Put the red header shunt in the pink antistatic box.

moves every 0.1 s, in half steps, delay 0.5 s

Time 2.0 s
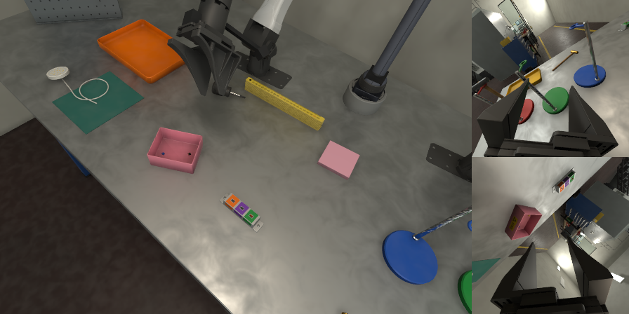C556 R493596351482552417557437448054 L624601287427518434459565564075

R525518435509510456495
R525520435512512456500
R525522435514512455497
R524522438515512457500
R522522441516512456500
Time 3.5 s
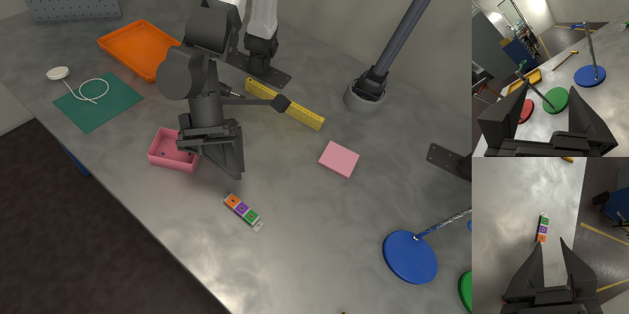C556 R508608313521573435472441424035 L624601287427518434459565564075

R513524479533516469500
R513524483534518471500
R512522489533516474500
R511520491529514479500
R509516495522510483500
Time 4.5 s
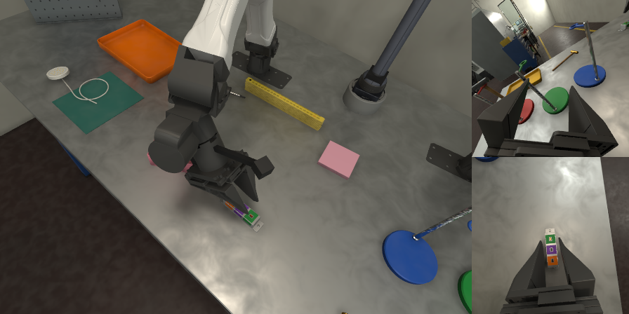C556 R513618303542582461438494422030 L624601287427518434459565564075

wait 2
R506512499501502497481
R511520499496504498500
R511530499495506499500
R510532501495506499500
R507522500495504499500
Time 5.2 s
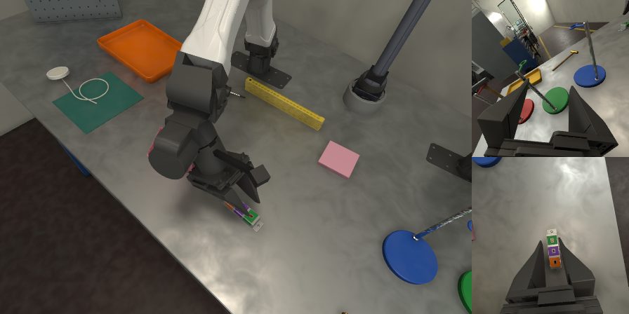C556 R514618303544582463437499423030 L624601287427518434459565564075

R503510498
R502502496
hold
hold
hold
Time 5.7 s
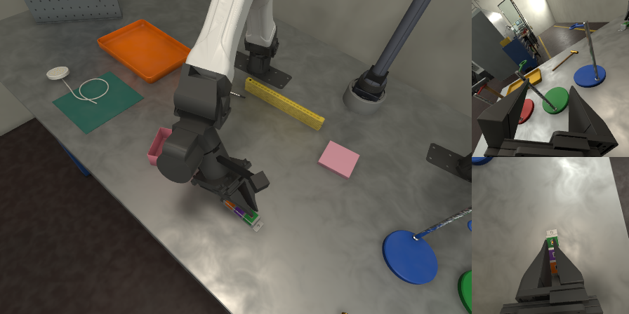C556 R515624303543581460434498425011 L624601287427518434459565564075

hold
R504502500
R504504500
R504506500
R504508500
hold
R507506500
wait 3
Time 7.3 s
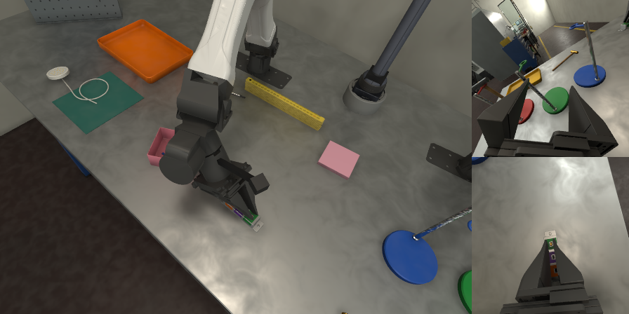C556 R515625302543580458434496425011 L624601287427518434459565564075

R504508502502500499500
R505508501
hold
hold
hold
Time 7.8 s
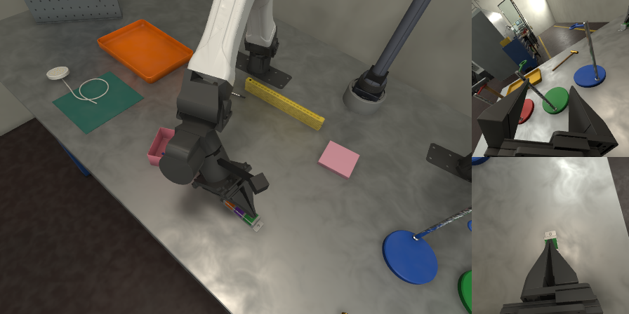C556 R515625302543579457434496425002 L624601287427518434459565564075

hold
R504502502
R501494502
R504484502
R505474504
R500462512
R500456516
R500462512
R497476506
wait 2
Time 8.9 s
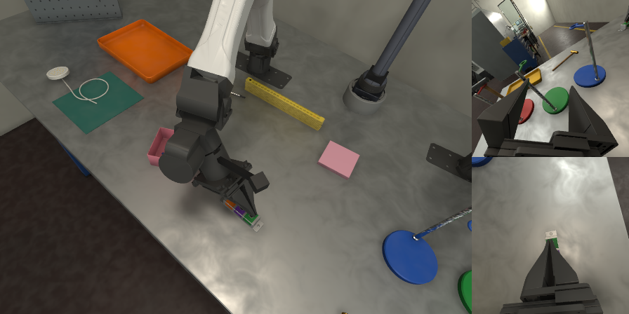C556 R515622303543580458433497425002 L624601287427518434459565564075

R493490504497500506500
R483486510495500515500
R468484521494500526500
R455484530494498533500
R442484540495498540500
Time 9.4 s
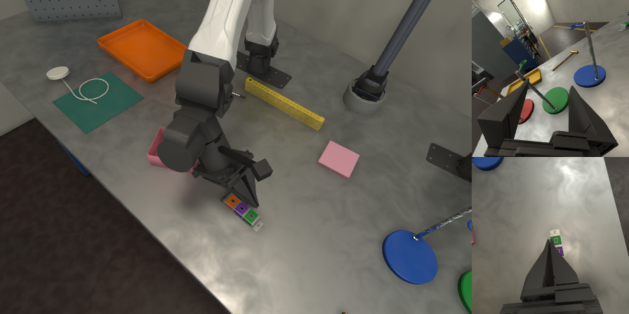C556 R515619305543580458434497425002 L624601287427518434459565564075

R436484548499498542500
R428486555504498544500
R422488556508496542500
R415490560514496540500
R411492567517496538500
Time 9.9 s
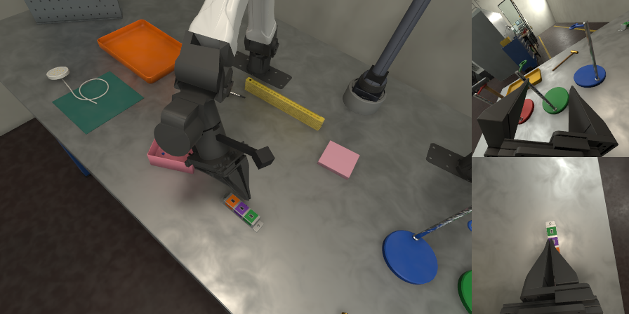C556 R508616309529585456436482425002 L624601287427518434459565564075

R406490570521496536500
R406488570521496536500
R419490560519496529500
R441492550516496521500
R463492533510498513500
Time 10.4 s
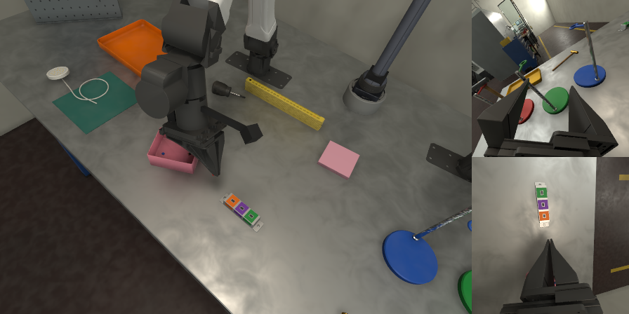C556 R491614321503593462446470422002 L624601287427518434459565564075

R479492516
hold
R495494503
hold
hold
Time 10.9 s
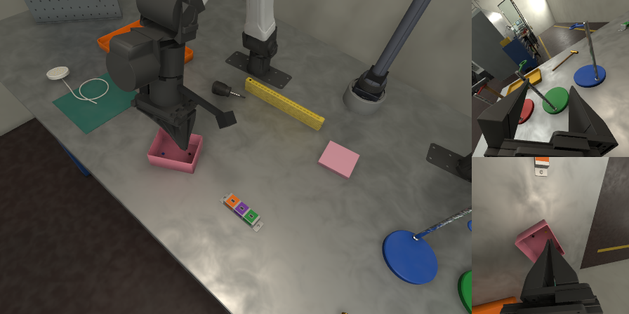C556 R476613333486596475454471416002 L624601287427518434459565564075

R487508505
R478522510
R475540512
R479556512
R485564511
R489564509
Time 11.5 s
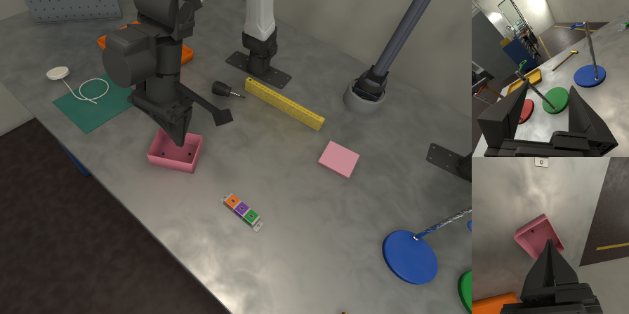C556 R475614334485596475454471416002 L624601287427518434459565564075

R494556506
R497546502
R498534501
R499526503
hold
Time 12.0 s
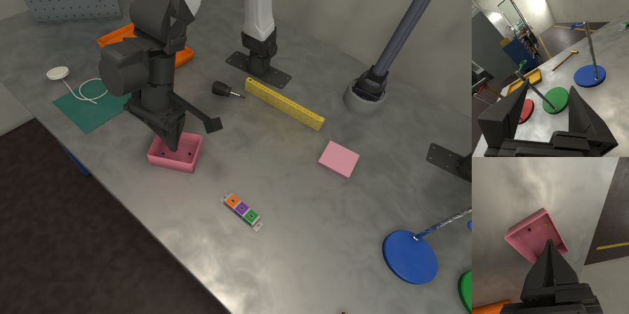C556 R471624336484596475454470416002 L624601287427518434459565564075

hold
hold
R501506502502500499509
hold
hold
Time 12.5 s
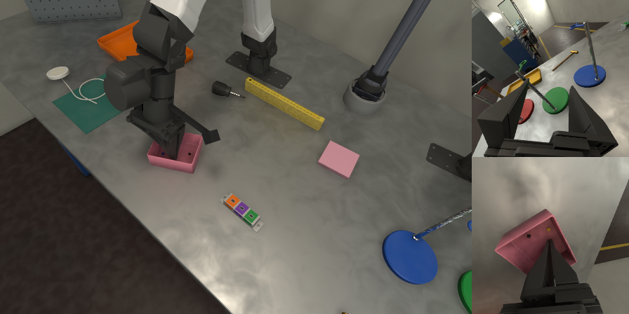C556 R470630336484595475454470416002 L624601287427518434459565564075

hold
R498502501
R501488502
R501466502
R499434503498500501500
R499406503493500504539
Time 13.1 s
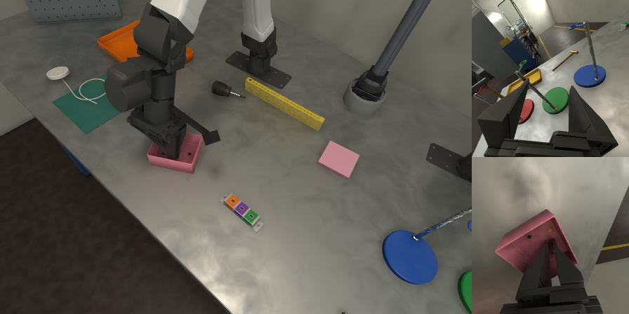C556 R470630336484596475454471416011 L624601287427518434459565564075

R499396503481500511500
R501402506471500519500
R507414512465500523500
R515428522463500524500
R521440532463500524500
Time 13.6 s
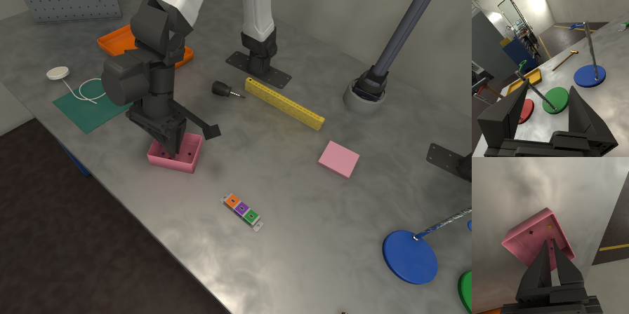C556 R471622337484596475454471416026 L624601287427518434459565564075

R524448537465498523500
R524456537468498521500
R520468530474500515500
R513480518484500509500
hold
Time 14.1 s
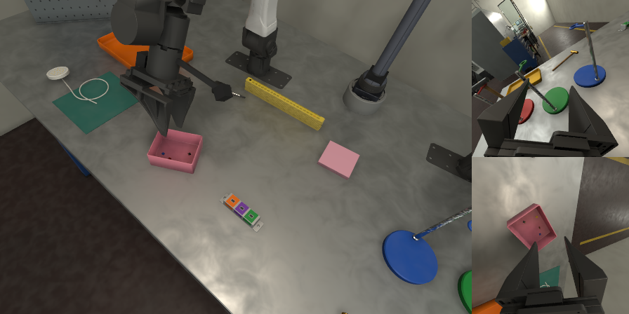C556 R472604339471583453460445427050 L624601287427518434459565564075

R502496503
hold
hold
R497496499497500502500
hold
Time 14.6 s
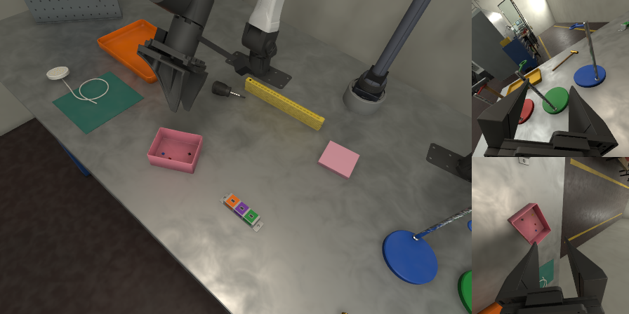C556 R476597345463572441467431436050 L624601287427518434459565564075

hold
hold
hold
hold
hold
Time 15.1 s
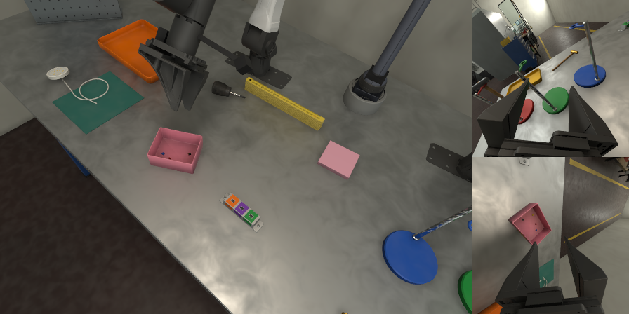C556 R476598345463571440467430437050 L624601287427518434459565564075

hold
hold
hold
hold
hold
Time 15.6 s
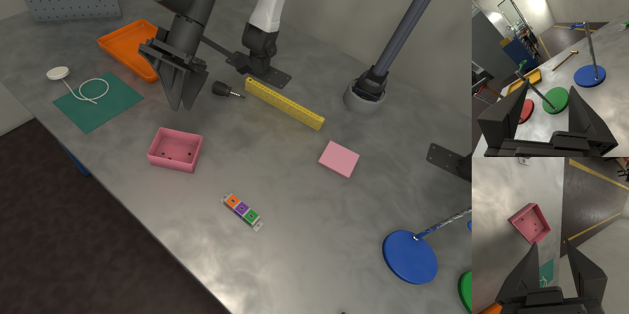C556 R476598345463571440467430437050 L624601287427518434459565564075

hold
hold
hold
hold
hold
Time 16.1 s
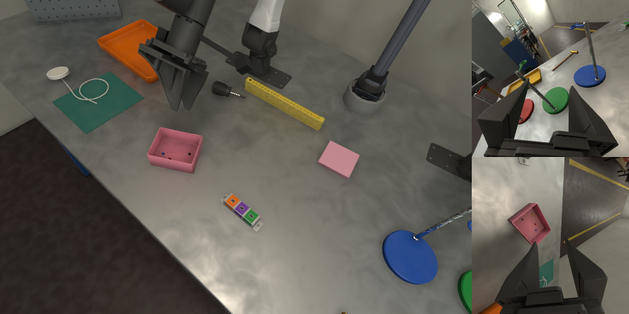C556 R476598345463571440467430437050 L624601287427518434459565564075

done
